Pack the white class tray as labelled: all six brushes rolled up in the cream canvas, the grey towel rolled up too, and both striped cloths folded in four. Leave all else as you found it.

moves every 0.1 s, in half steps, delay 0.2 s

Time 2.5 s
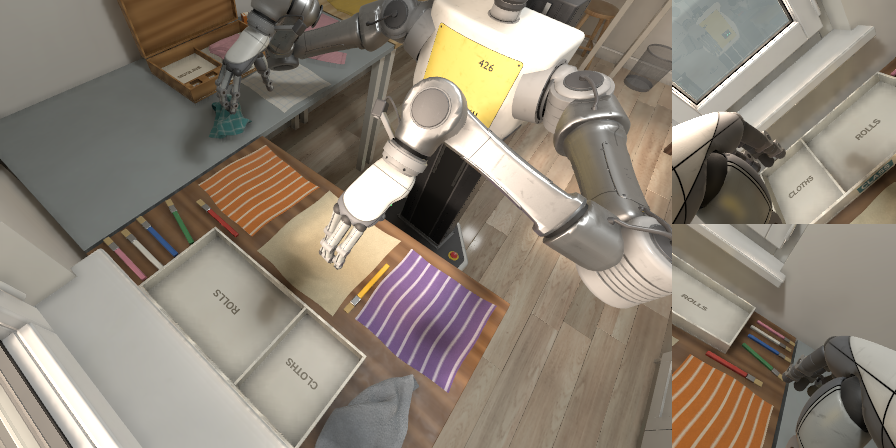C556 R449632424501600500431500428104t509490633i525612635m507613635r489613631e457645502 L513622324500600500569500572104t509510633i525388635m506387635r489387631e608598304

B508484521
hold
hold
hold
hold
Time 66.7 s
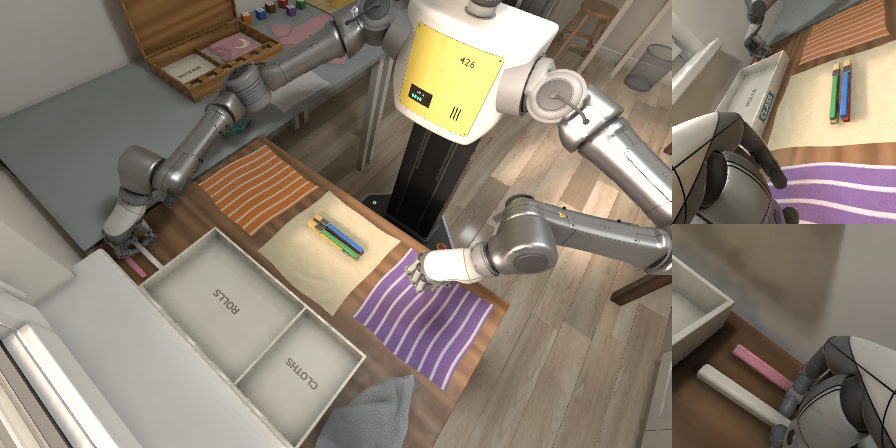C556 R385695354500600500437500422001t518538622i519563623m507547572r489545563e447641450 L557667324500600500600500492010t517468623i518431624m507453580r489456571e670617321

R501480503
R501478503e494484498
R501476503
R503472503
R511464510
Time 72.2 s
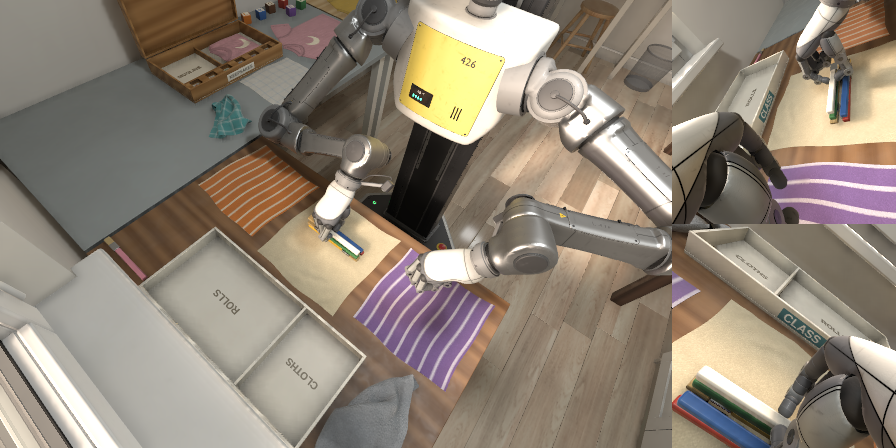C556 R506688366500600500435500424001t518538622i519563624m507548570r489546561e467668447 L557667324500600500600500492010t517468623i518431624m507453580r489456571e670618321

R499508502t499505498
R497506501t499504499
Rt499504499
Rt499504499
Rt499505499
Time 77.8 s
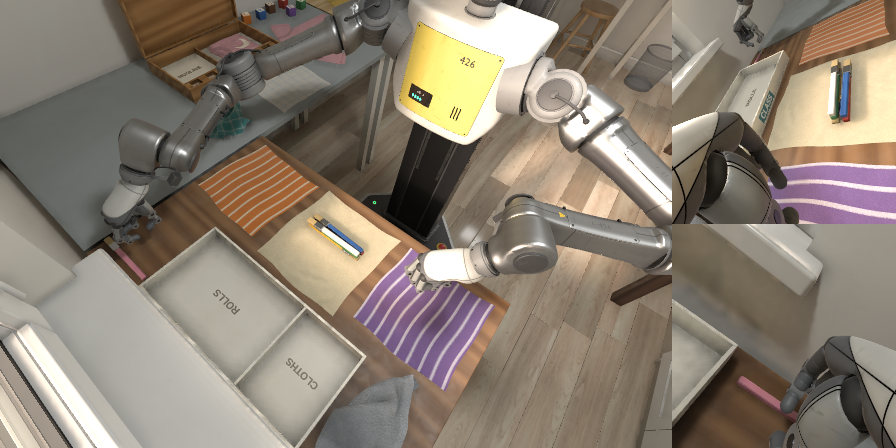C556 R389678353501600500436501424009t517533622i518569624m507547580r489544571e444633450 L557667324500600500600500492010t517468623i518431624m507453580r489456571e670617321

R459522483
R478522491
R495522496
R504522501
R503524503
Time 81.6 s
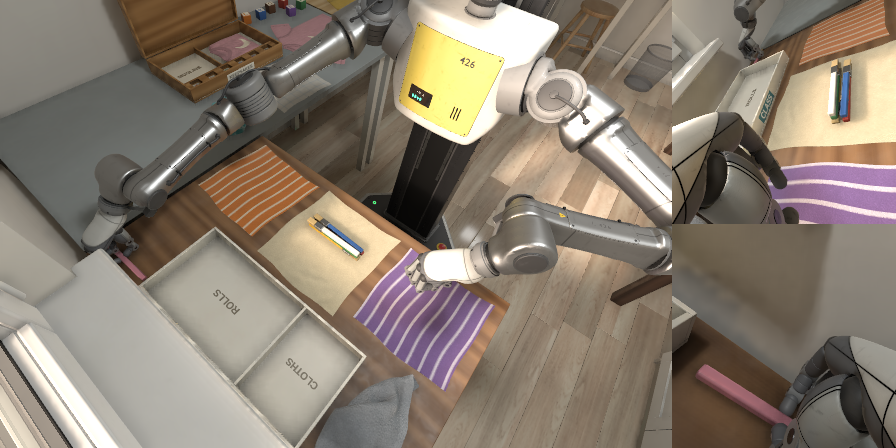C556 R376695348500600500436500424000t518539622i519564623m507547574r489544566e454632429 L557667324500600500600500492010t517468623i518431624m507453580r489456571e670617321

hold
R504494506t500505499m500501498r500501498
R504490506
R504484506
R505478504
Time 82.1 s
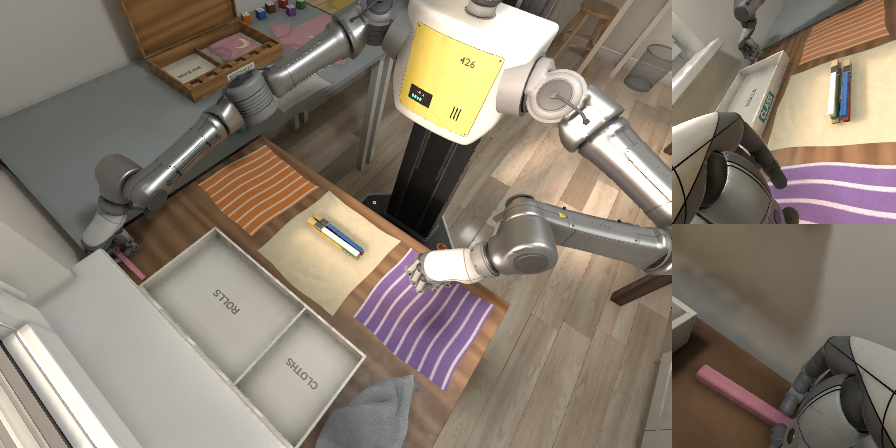C556 R376695348500600500436500424001t518539622i519564623m507548570r489545562e453632430 L557667324500600500600500492010t517468623i518431624m507453580r489456571e670617321

R504476506
R505474504
R508468509
R518458516
R533452529e467504576
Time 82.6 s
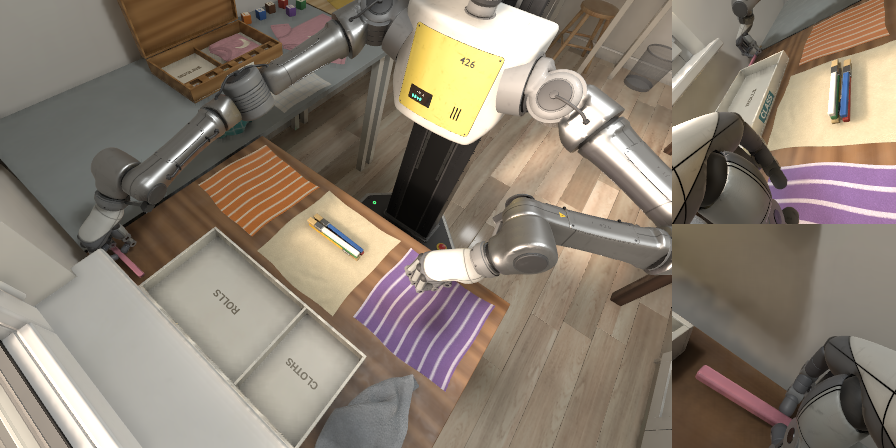C556 R376689348500600500436500424001t518539623i519564623m507548570r489545562e450631435 L557667324500600500600500492010t517468623i518431624m507453580r489456571e670617321

R547446543e466506592
R557450552e473508590
R559460551499498497500
R561476545t500504498r500501500
R561492539
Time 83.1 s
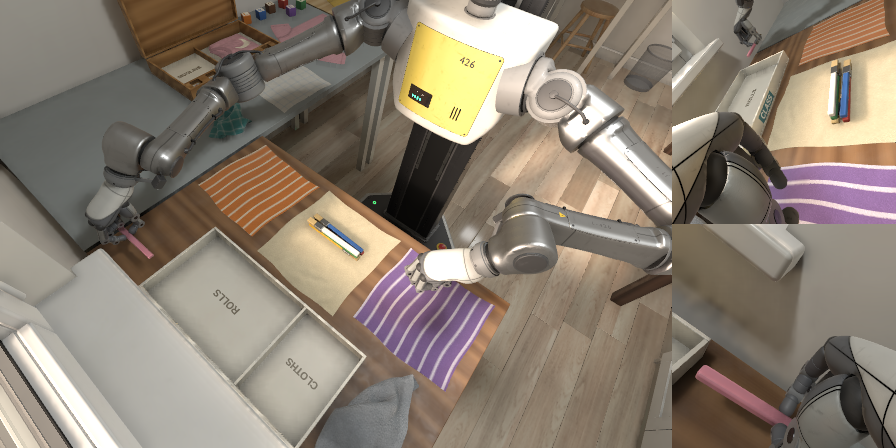C556 R387676357499600500435499424001t518539623i519564623m507548570r489545562e442634459 L557667324500600500600500492010t517468623i518431624m507453580r489456571e670617321

R565500534
R572502530
R578502525
R586502521
R593504519503500499500
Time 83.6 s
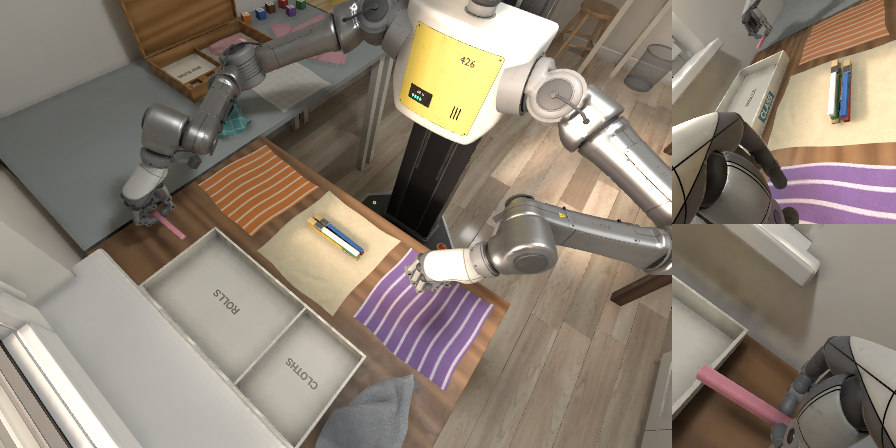C556 R405675367499600499436499423001t518539622i519564623m507548570r489546562e442639474 L557667324500600500600500492010t517468623i518431624m507453580r489456571e670617321

R596506516e506516514
R599506513t500504499e506516508
R603504512t500504499
R606506509t500504499
R607506507501500498500t500505498
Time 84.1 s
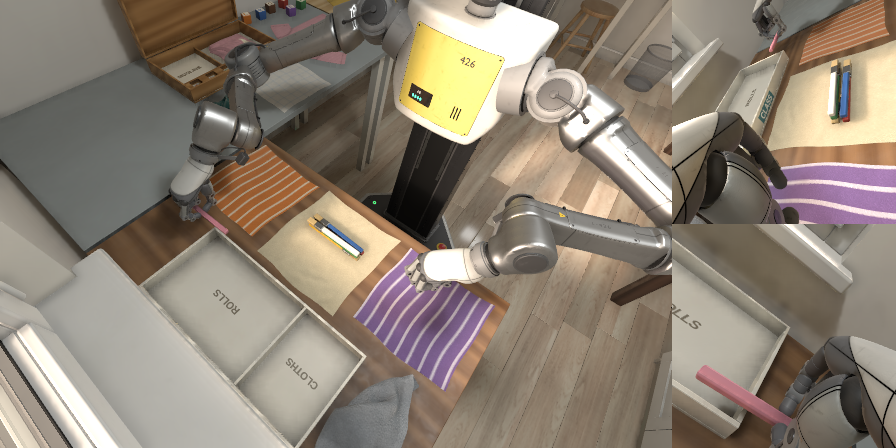C556 R430676371499600500436499423001t518539622i519564623m507548570r489546562e444644479 L557667324500600500600500492010t517468623i518431624m507453580r489456571e670618321

R608506505t500505498
R606508503t500504498
R605508500t500504499
R601508499503502499500t499504499
R597506500t499504499e524528451
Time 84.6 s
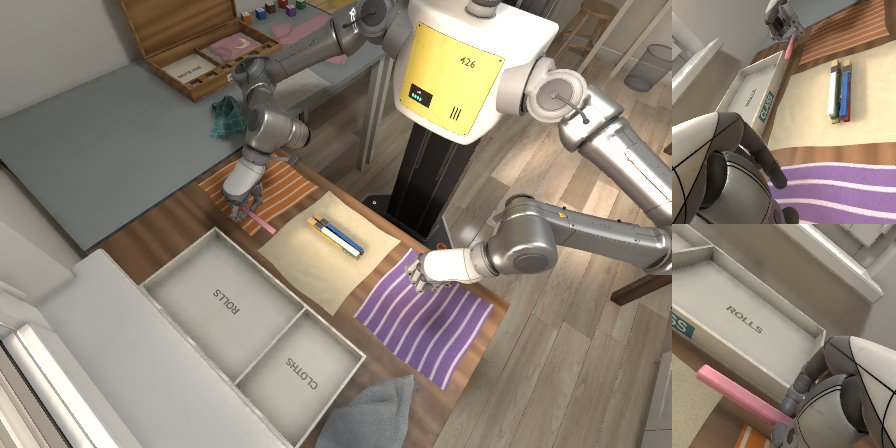C556 R459677373499600499435499424001t518539622i519564623m507548570r489546562e448653473 L557667324500600500600500492010t517468623i518431624m507453580r489456571e670617321

R595506499t500504499e524526451
R589506499t499505499e526526452
R582506499t499505499
R575506497t499505498
R568506497t499504498
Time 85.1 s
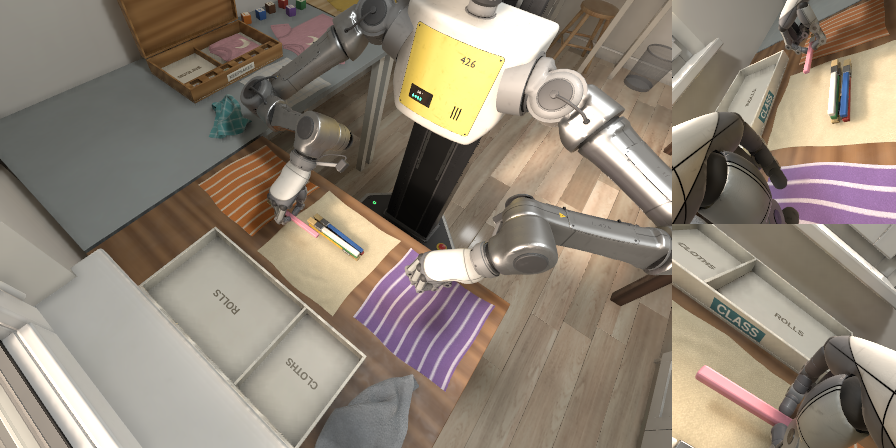C556 R484679372500600500435500424001t518539622i519564623m507548570r489546562e456661460 L557667324500600500600500492010t517468623i518431624m507453580r489456571e670617321

R561506499t499504498
R557508499t499504499
R553508498t499505499
R549508497t499505499
R541506496t499505498e519508473
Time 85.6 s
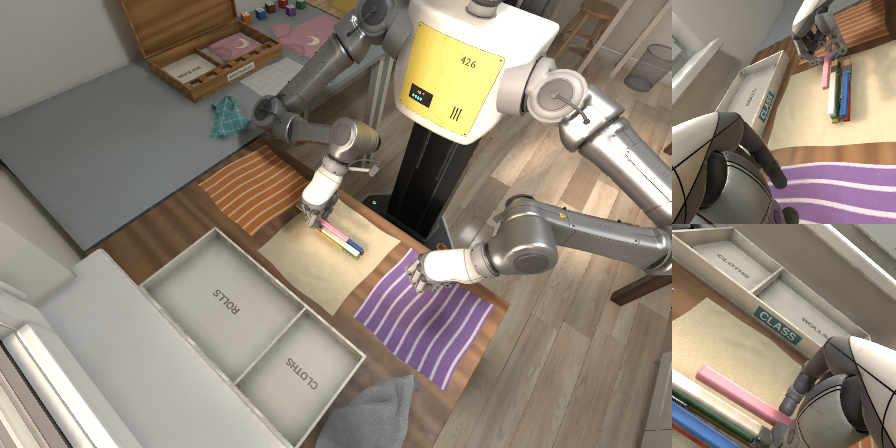C556 R501682371500600500435500424001t518539622i519564623m507548570r489546562e464667450 L557667324500600500600500492010t517468623i518431624m507453580r489456571e670617321

R530506497t499504498
R517508499t499504498
R506506502t499504499
R501506503t499504499
R499506502t499505499
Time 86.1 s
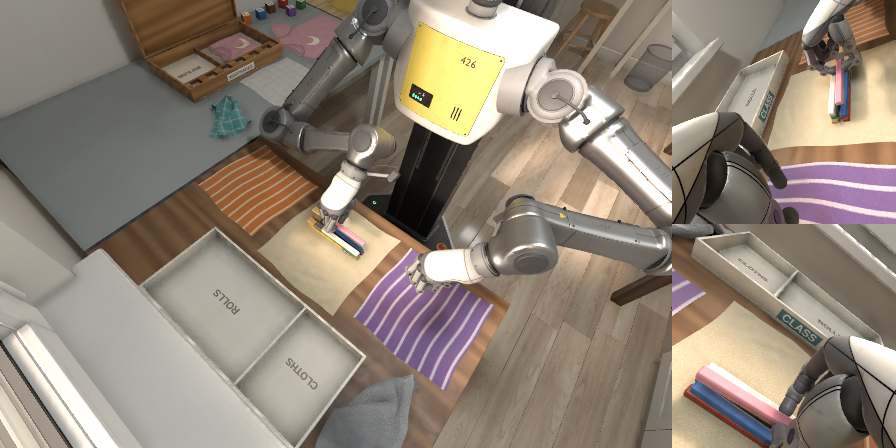C556 R510684370500600501435500424001t518539622i519564623m507548570r489546562e468669446 L557667324500600500600500492010t517468623i518431624m507453580r489456571e670618321

Rt499505498
Rt499505498
Rt499504498
R501500504t499504499
Rt499504499
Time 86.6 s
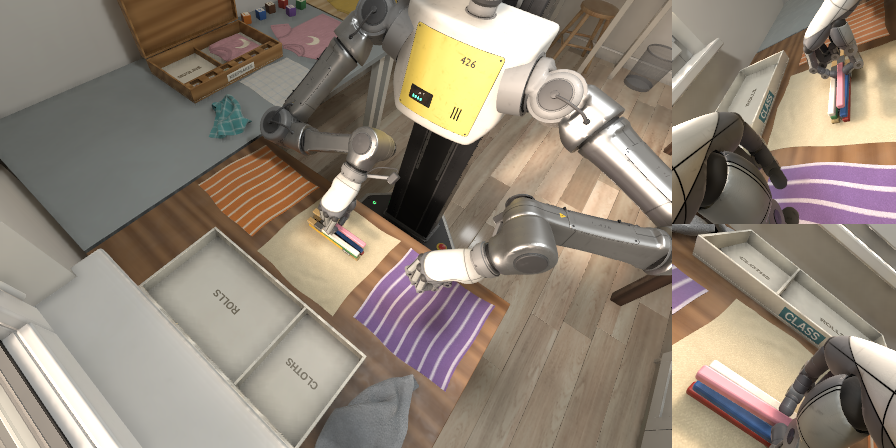C556 R510685370500600501435500424001t518539622i519564623m507548570r489546562e468669446 L557667324500600500600500492010t517468623i518431624m507453580r489456571e670618321

R499500502498502499500t499504499
R499504502498504499500t499505499
R499508502500506500500t499505498
R499508502500506500500t499505498
R501506503t499504498
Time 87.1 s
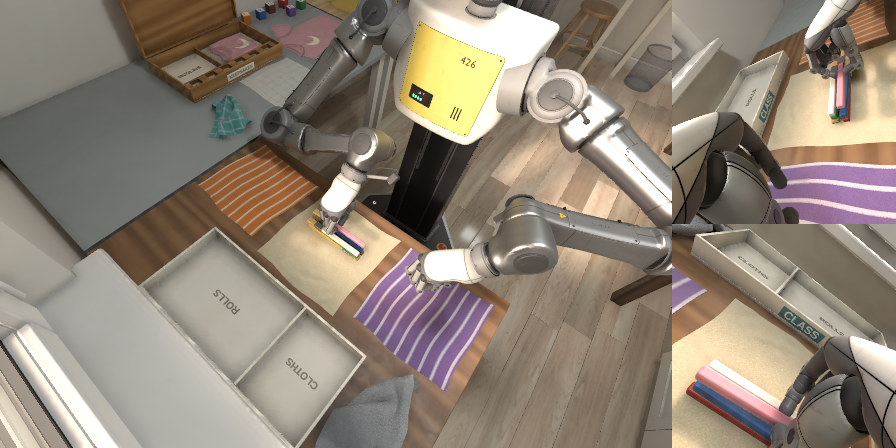C556 R510686370500600500433500425001t518539622i519564623m507548570r489546562e469670447 L557667324500600500600500492010t517468623i518431624m507453580r489456571e670618321

Rt499504499
Rt499504499
Rt499504499
Rt499505498
Rt499502499i500498499
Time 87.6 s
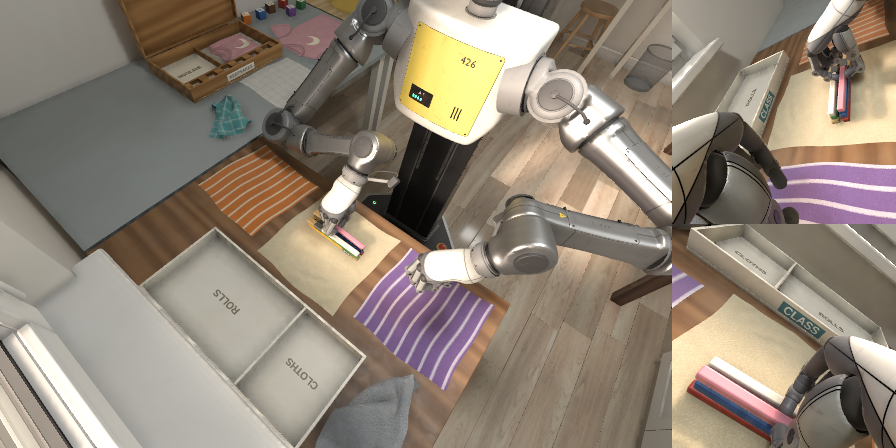C556 R510687370500600500432500427001t518539622i519564623m507548570r489546562e470671447 L557667324500600500600500492010t517468623i518431624m507453580r489456571e670618321

Rt500500501i500499500
Rt500499500i500501500
hold
Rt500499499i500501499
Rt500499500i500501500
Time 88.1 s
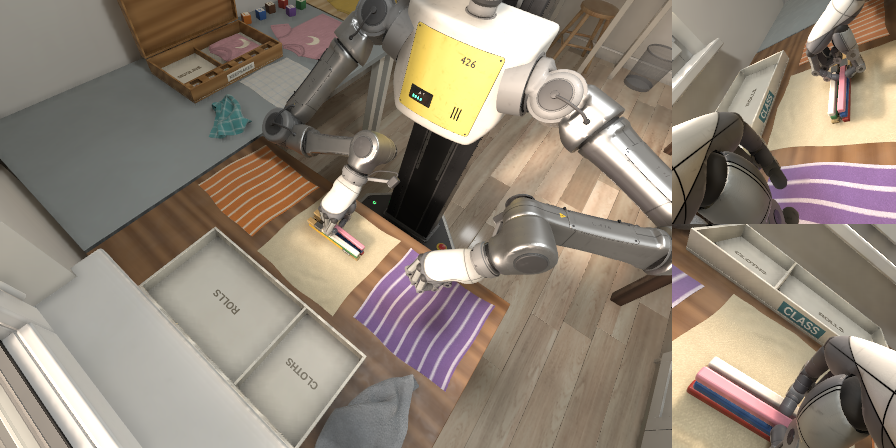C556 R510687370500600500432500427003t517537622i519565624m507548570r489546562e470671447 L557667324500600500600500492010t517468623i518431624m507453580r489456571e670618321

Rt500497500i500503500
Rm500500502r500499501
Rt500497500m500499505r500498505
Rm500499506
hold
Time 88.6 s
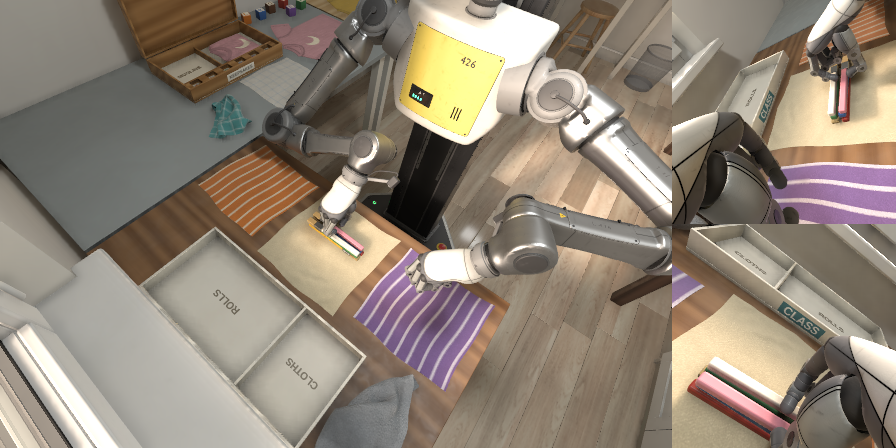C556 R510687370500600500432500427007t517535622i519568623m507548571r489545563e470671447 L557667324500600500600500492010t517468623i518431624m507453580r489456571e670618321

Rm500500501
hold
hold
R497488503e490486493
R495478503e481474488
R493476502m500500501r500500502e475466486
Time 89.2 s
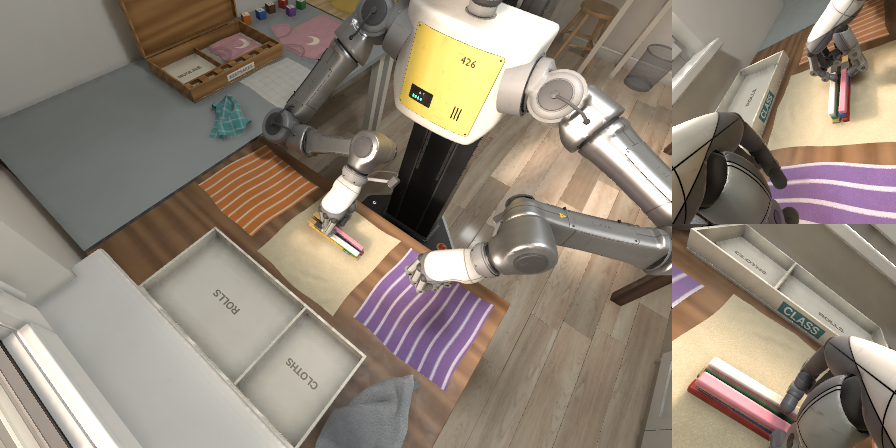C556 R510686370500600500432500427008t517533622i519568623m507547576r489544567e469670446 L557667324500600500600500492010t517468623i518431624m507453580r489456571e670618321

R492478504m500500503r500500503e475464488
R490480505r500500503e477468493
R490482505m500500503r500500502e482476496
R487484506e485482501
R487484508r500500501
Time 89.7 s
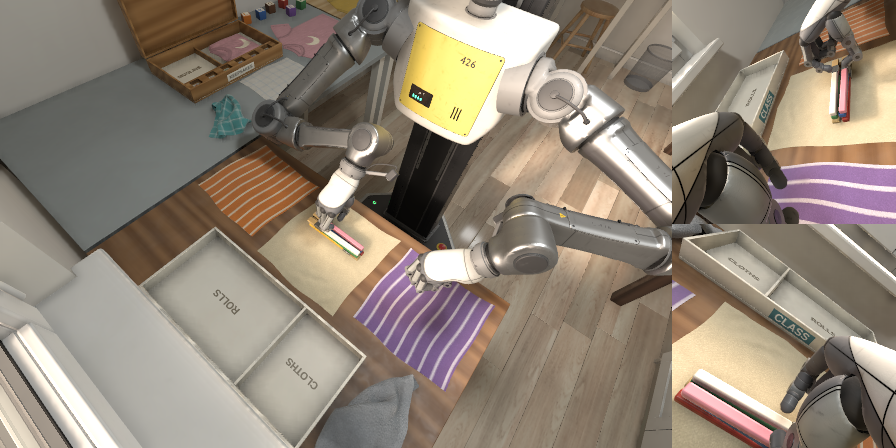C556 R507681370500600500432500427008t517533622i519568623m507547579r489544570e463662444 L557667324500600500600500492010t517468623i518431624m507453580r489456571e670618321

R484486512i499500500
R479486514t500499500i499501500
R475488517
R473488519
R468486521
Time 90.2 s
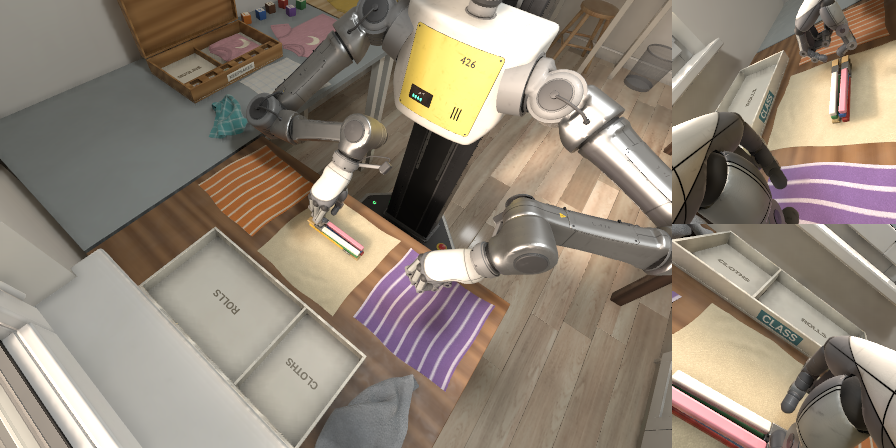C556 R503678373500600500432500427009t517533622i518569623m507547580r489544571e459659448 L557667324500600500600500492010t517468623i518431624m507453580r489456571e670618321

R465486524t500499500i500501500
R462488528
R459490529t500498500i500501500e475480545
R456490532e473478550
R453490535500502500500t500498500i500502500e476478555
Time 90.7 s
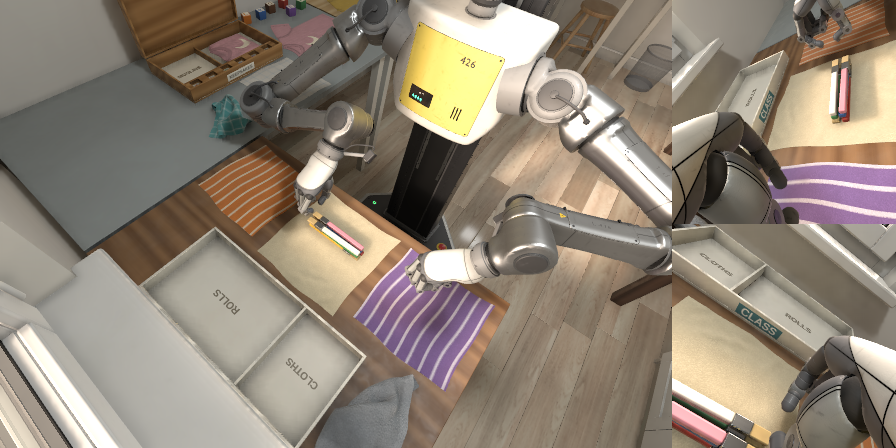C556 R493675379500600500432500427011t517532622i518570623m507547580r489544571e453656458 L557667324500600500600500492010t517468623i518431624m507453580r489456571e670617321

R450488537
R448488538t500498500e482486568
R443490540e509526568
R440492544t500498500i500502500e533558565
R438494547e536554564
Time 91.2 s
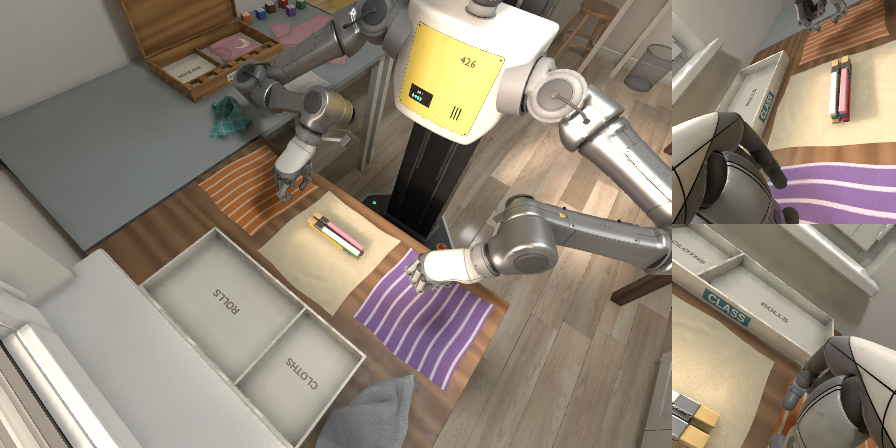C556 R479672389501600500431500427014t516529622i518572623m507547580r489544571e449654476 L557667324500600500600500492010t517468623i518431624m507453580r489456571e670617321

R436494549t499498500i499502500e520526567
R433494550e503494575
R431494551t500498500i500502500
R428494553i500502500
R425494556t500498500
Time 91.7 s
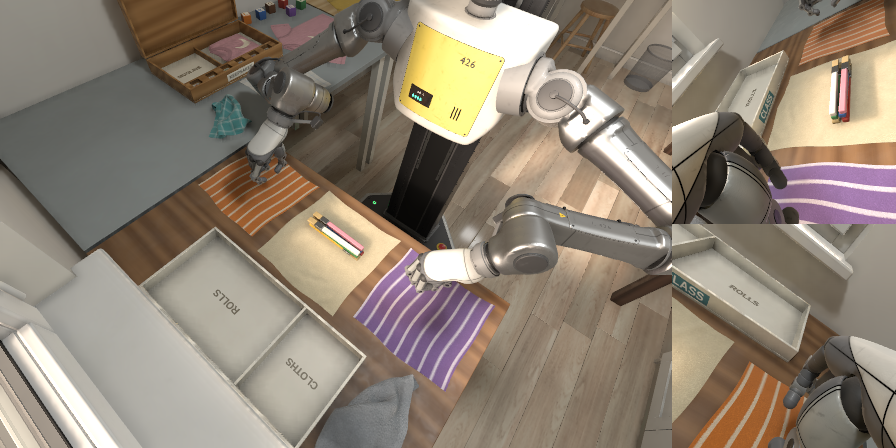C556 R461671401501600500431501427018t516527622i517575623m507547580r489544571e453659496 L557667324500600500600500492010t517468623i518431624m507453580r489456571e670618321

R421494556t500498500i500502500
R420496560t500498500
R417498561t499498500i499502500
R422498559
R452498537
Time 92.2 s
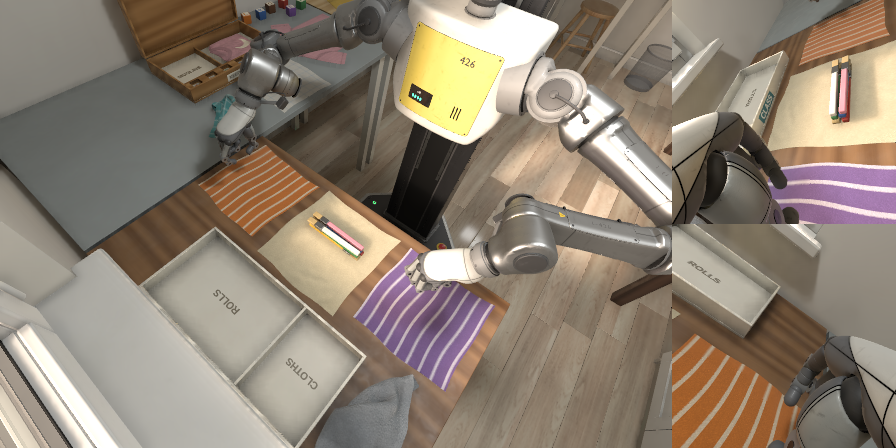C556 R439670417501600500431501427022t515524622i517578623m507547580r489544571e455648520 L557667324500600500600500492010t517468623i518431624m507453580r489456571e670618321

R485498514
hold
R503498499
Li500499500
Lt499503503i500494504m499500504r500501501
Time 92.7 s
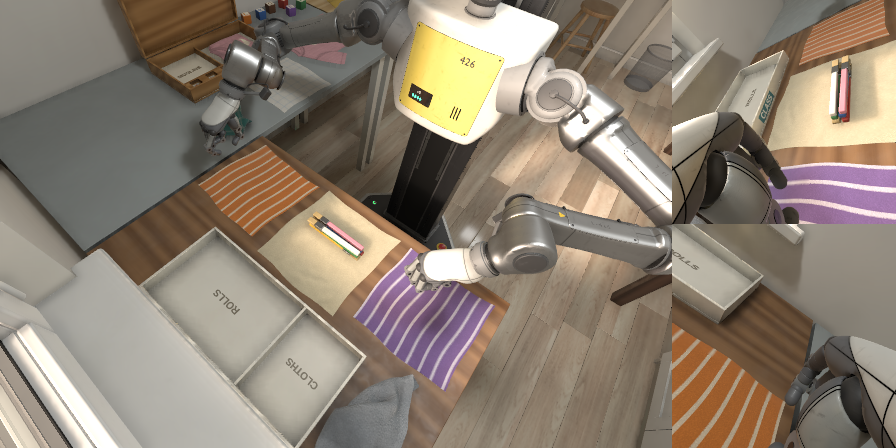C556 R432670421500600500431500427023t515523622i517578623m507547580r489544571e456646525 L557667324500600500600500492010t517468623i518431624m507453580r489456571e670618321

Lt497514510i500482511m499498521r500502514
Lt494530512i502469512m498477545r498489542
Lt494534507i504467505m500442548r498458556
Lt496527500i506481500m501445530r499433541
Li505490498m502465508r500443516
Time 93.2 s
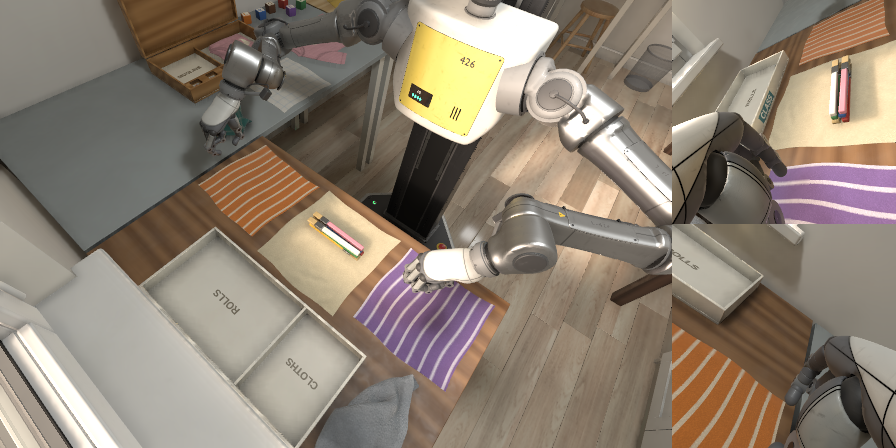C556 R432670421500600500431500427023t515523622i517578623m507547580r489544571e456646525 L557667324500600500600500492067t511496636i520398637m505429628r487445616e670618321

Lm501483500r502475501
Lt500502499r501490499
Lr501496499
Rt499497503i500505504m499500504r500499501 Lt500501500
Rt497489510i502515511m499503522r500498514
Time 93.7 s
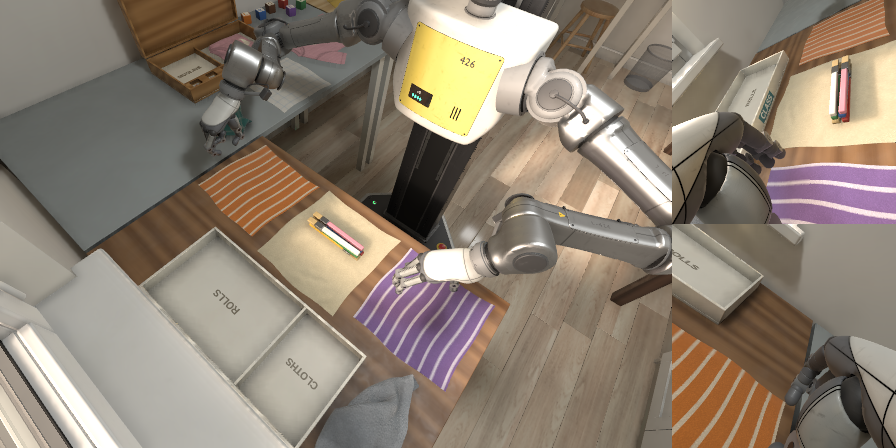C556 R432670421500600500431500427023t515523622i517578623m507547580r489544571e456646525 L557667324500600500600500492104t509509633i525388635m507388636r489388632e670618321

Rt495477512i504525512m498525545r498511542
Rt495474507i504523506m499557547r498542556
Rt497479501i506516500m500554529r499568541
Rm502534508r500557515
Rm501517500r502528500
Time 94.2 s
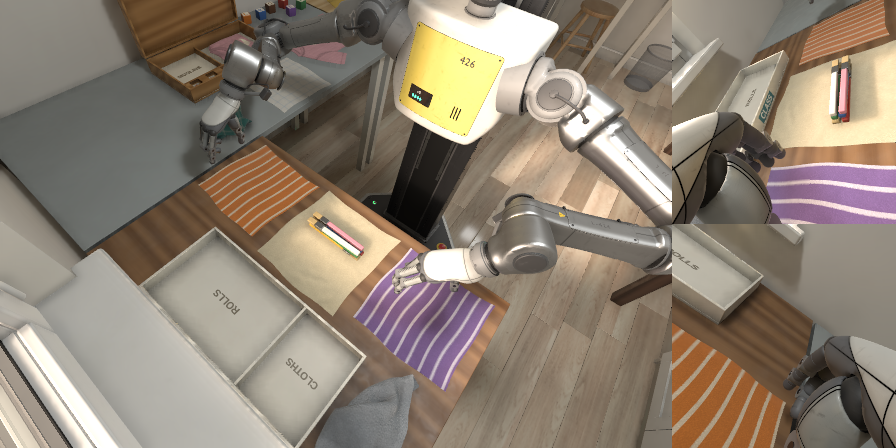C556 R432670421500600500431500427092t509495634i522609636m505596635r487583631e456646525 L557667324500600500600500492104t509510633i525388635m507387636r489387631e670618321

Ri501501500r501509499
hold
Rt500501500i500498500m500499500r500499500 L497498503500498500500t500498501i500501501m500502500r500502500
R501498503r500498500 L473492519500490500500t500494502m500501500
R501500504t500503501i500501500r500499500 L447486535500480500500t500491502i500503501m500502500r500504500
